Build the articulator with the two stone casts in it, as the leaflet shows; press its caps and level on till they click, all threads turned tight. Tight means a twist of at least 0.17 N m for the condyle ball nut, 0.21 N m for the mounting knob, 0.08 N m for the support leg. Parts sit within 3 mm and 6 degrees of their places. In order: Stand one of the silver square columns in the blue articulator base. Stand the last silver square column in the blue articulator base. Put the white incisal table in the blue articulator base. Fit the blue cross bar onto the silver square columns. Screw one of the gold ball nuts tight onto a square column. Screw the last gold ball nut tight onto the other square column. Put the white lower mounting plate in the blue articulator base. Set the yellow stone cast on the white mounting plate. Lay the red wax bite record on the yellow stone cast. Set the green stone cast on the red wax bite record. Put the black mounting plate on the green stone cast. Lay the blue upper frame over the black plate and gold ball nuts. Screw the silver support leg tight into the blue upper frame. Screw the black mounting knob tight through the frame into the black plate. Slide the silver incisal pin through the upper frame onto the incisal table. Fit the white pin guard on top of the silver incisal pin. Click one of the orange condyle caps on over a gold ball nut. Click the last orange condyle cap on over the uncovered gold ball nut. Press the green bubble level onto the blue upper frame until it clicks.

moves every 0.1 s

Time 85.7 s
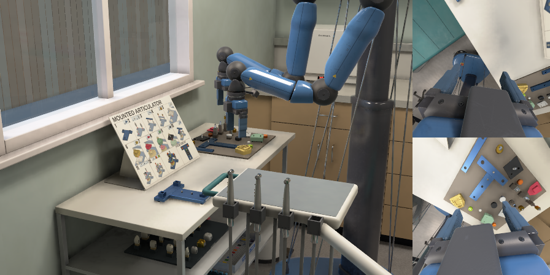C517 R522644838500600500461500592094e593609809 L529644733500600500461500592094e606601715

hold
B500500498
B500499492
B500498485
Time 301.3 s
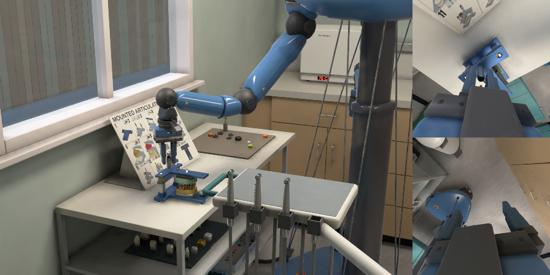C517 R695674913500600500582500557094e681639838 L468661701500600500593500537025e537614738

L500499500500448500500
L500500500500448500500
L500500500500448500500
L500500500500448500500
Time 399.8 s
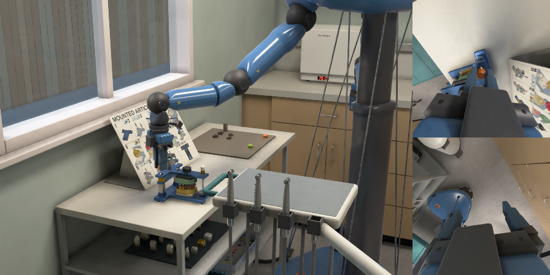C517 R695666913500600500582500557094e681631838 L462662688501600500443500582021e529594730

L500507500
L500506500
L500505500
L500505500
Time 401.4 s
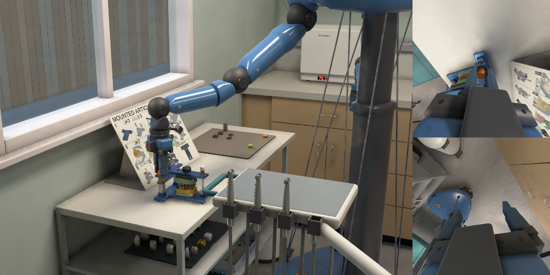C517 R695667913500600500582500557094e681631838 L462666688500600500443500582021e528593729

L500500500
hold
hold
L500500500500500500515
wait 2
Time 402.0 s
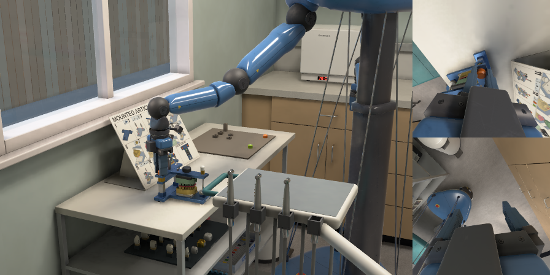C517 R695666913500600500582500557094e681631838 L462666688500600500443500582021e529593729

hold
hold
hold
L500495500
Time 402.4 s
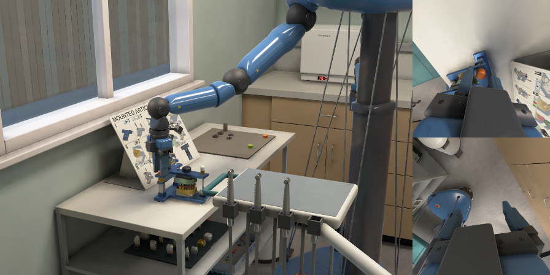C517 R695666913500600500582500557094e681631838 L462666688500600500443500582036e529593729

L500487500
L502476502
L504464506500502500500
L509465516499505501500
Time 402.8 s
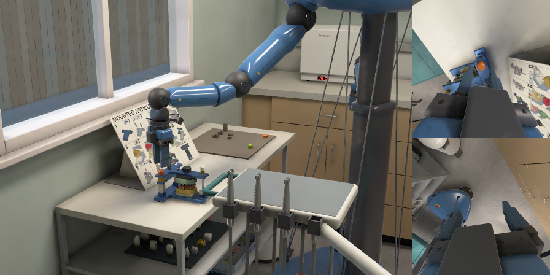C517 R695666913500600500582500557094e681631838 L462656690500600500444500583036e531597731

L517478529499510502500
L524491539500513503503
L526500545500515503500
L527506546499515503500
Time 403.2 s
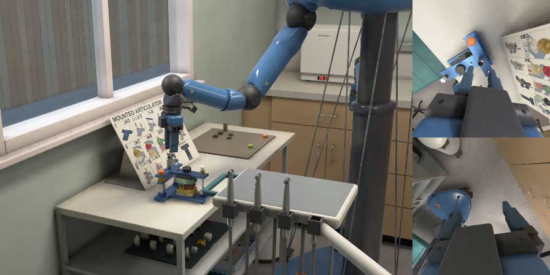C517 R695666913500600500582500557094e681631838 L471650705495600499460499592038e543613742

L527509546499515503500
L527510546499516503500
L528509547500516502500
L528509547500515503500
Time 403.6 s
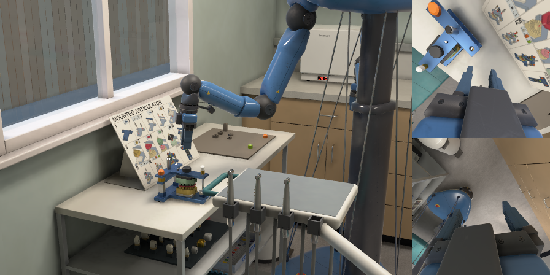C517 R695666913500600500582500557094e681631838 L484654726490599499483499598039e559624755

L527509546499515503500
L527509547499516503500
L526508547499516503500
L527508546499515502500
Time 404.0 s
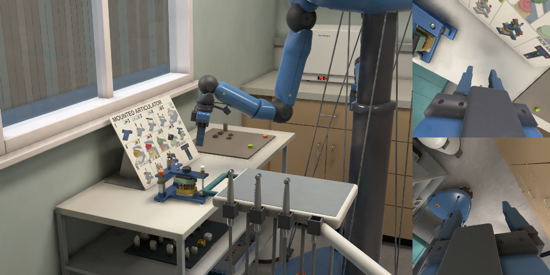C517 R695666913500600500582500557094e681631838 L496658747484599500507501600039e577630764

L527509546499515502500
L527509546499515502500
L528509546499515501500
L527509546499516500500
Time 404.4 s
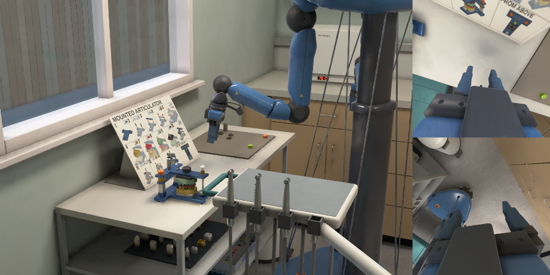C517 R695666913500600500582500557094e681631838 L508661767482598501529504596039e594631768

L527508546499516500500
L527508546500515500500
L528509546500515499500
L528509546499515499500
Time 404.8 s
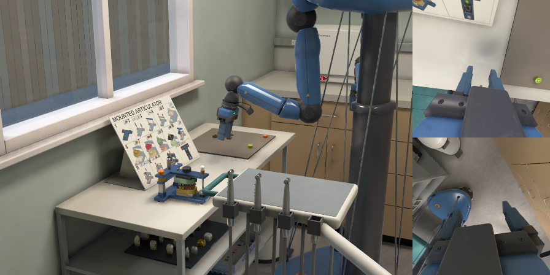C517 R695666913500600500582500557094e681631838 L521665788483598503551506586039e604631764

L528509546499515499500
L528509547499515498500
L527509547499516498500
L528509547499516497500
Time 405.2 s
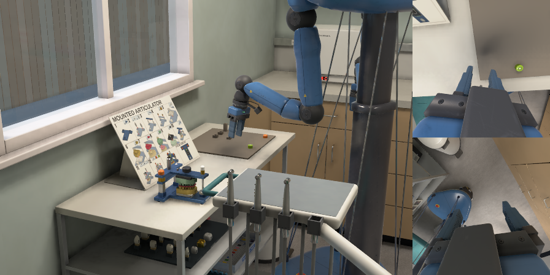C517 R695666913500600500582500557094e681631838 L532668806485599504568508573039e604630759

L528508546499515497500
L528508547499515497500
L528509547499515496500
L528509547498515496500
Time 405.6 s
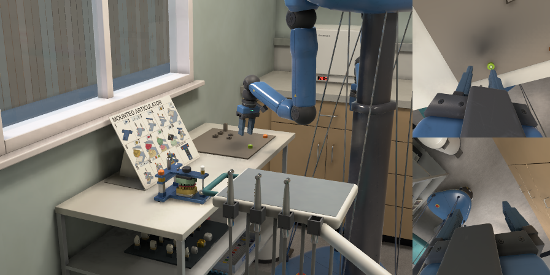C517 R695666913500600500582500557094e681631838 L546673829490599504585506553039e596631762

L528508547498515496500
L529508547499515496500
L529508547499516497500
L527508546498515497500
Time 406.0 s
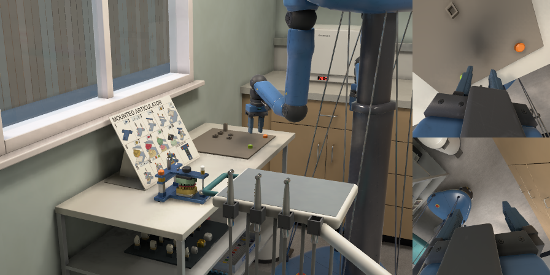C517 R695666913500600500582500557094e681631838 L557676847495600503594504534039e589631774

L526508544498514497500
L524509539499513497500
L519509531499510498500
L513508522500507499500
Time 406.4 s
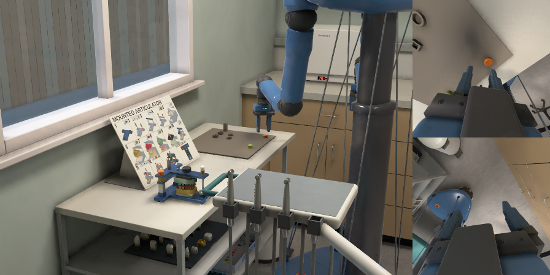C517 R695666913500600500582500557094e681631838 L568680865499600500599501514039e587629788

L507506513500504499500
L503505506500502499500
hold
L500501500
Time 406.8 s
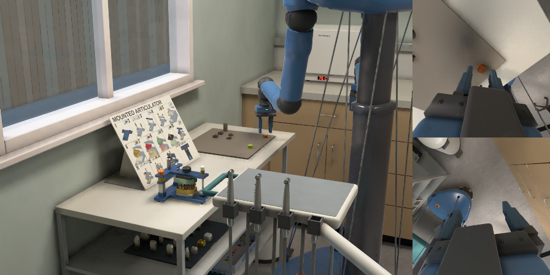C517 R695666913500600500582500557094e681631838 L571683870500600499600500508039e587628792

hold
L500500500
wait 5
L500500499
hold
hold
L501506500
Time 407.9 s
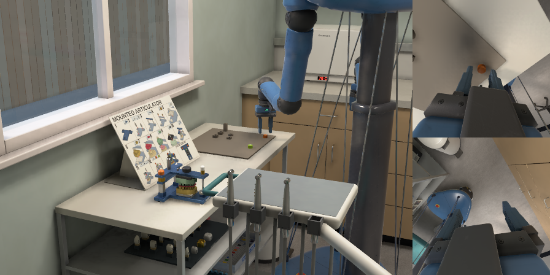C517 R695666913500600500582500557094e681631838 L571683869500600500600500508039e587628791

L502512500
L501513500
L500509500
L500505500
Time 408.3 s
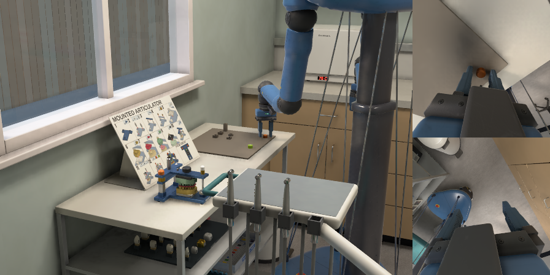C517 R695666913500600500582500557094e681631838 L572688869500600499600500508039e587628791

hold
hold
L500500499500500500461
hold
hold
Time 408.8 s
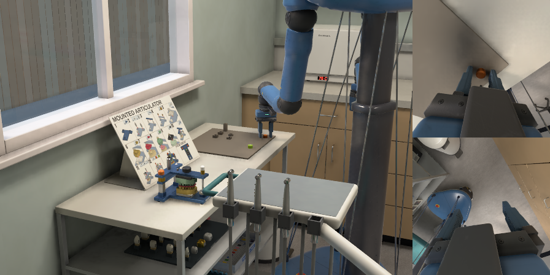C517 R695666913500600500582500557094e681631838 L572689869500600500600500508039e587628791

L500499500
hold
hold
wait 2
L500492500
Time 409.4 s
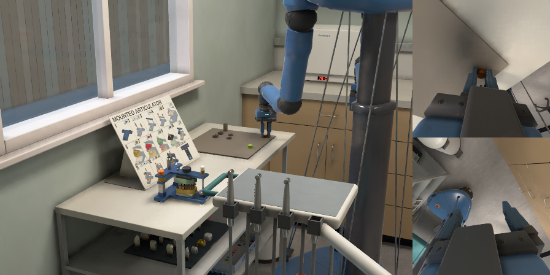C517 R695666913500600500582500557094e681631838 L572689869500600500600500508021e587628791

L499482499
L494473491501497501500
L488468481501494501500
L481472470502490502500
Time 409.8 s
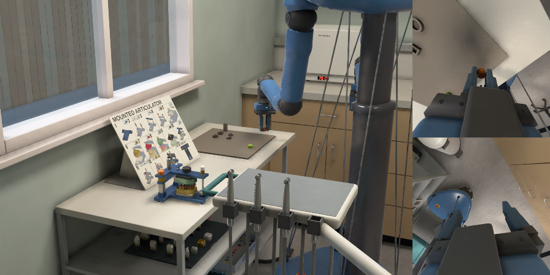C517 R695666913500600500582500557094e681631838 L570680867499600501599501511021e587629787

L474482461502487503500
L471489456503485503500
L470493455503484503500
L470495454502484503500
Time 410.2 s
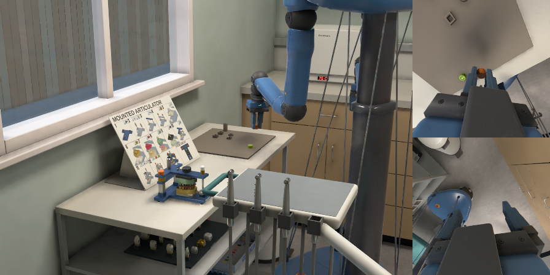C517 R695666913500600500582500557094e681631838 L557671847495600505594503534021e590631772

L471495454502484503500
L471495455502485504500
L470495454502485504500
L470495454502484503500
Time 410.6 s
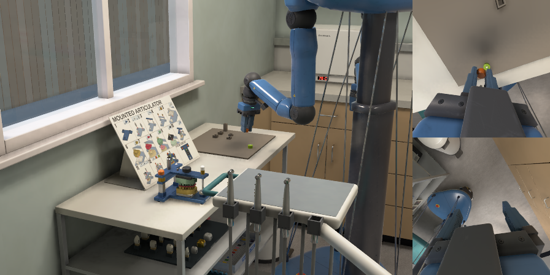C517 R695666913500600500582500557094e681631838 L544669827489599508583505555021e597631761

L470495454502484502500
L470495454501484502500
L470495454501484502500
L471495454501484501500
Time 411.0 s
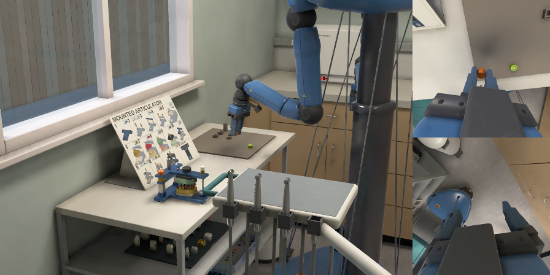C517 R695666913500600500582500557094e681631838 L531667807485599508568504574021e604630760

L471495453501484501500
L470494453500484500500
L470494453500484499500
L471495453500485499500
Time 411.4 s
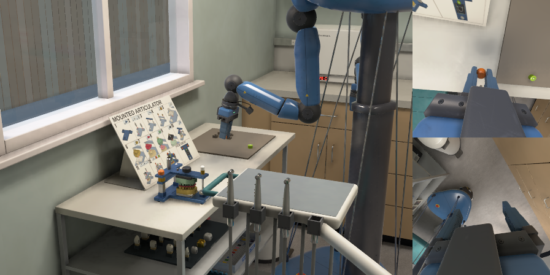C517 R695666913500600500582500557094e682631838 L520664789484599506551503586021e601631766

L471495453500485499500
L471495453500484498500
L471495453500484498500
L471495453499484497500
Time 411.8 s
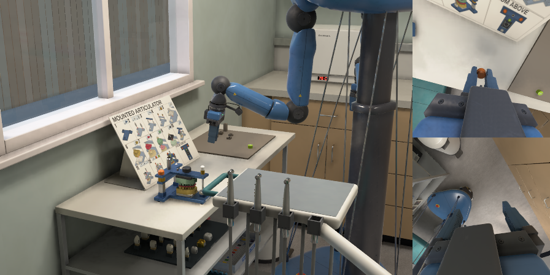C517 R695666913500600500582500557094e681631838 L505662765486599504526500596021e589631768

L471494453499484496500
L471494453500485496500
L472495453500485496500
L472495454500484497500
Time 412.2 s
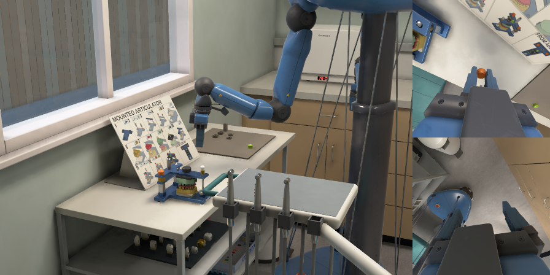C517 R695666913500600500582500557094e681631838 L493660745491600502503499600021e570629763

L472494454500484497500
L473493454500485496500
L474494456499485496500
L477495462499487497500
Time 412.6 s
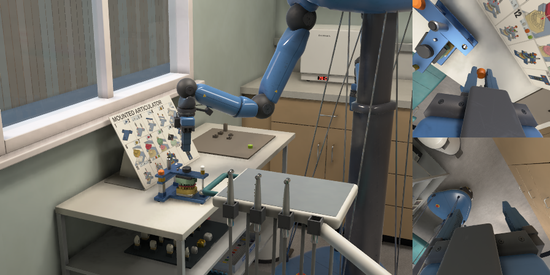C517 R695666913500600500582500557094e681631838 L481657725497600500479499598021e553622753

L481496469500490498500
L486497478500492499500
L492497485499495499500
L496498492499497500500
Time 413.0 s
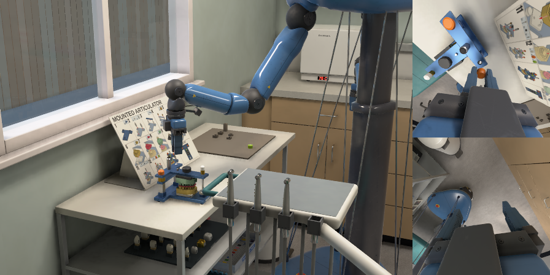C517 R695666913500600500582500557094e681631838 L474656714500600500467500594021e545615746

L497499497
L499500499500500500500
hold
hold
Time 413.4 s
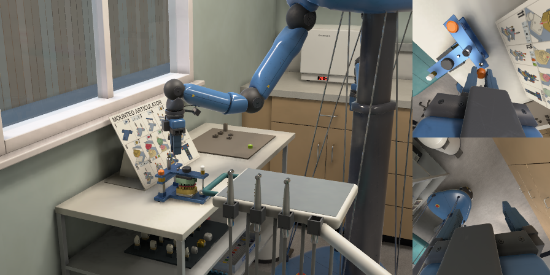C517 R695666913500600500582500557094e681631838 L474656713500600500466500594021e544615746

L501504500
L501510500
L501514500
L501515501
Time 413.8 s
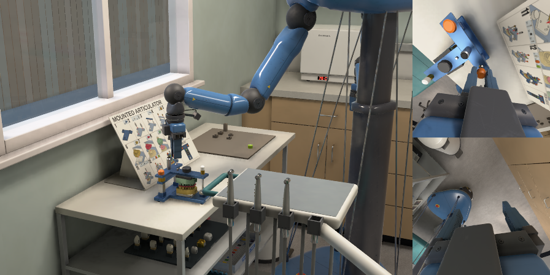C517 R695666913500600500582500557094e681631838 L474660713500600500466500594021e545615746

L500513501
L499508500
L500506500
L501505500
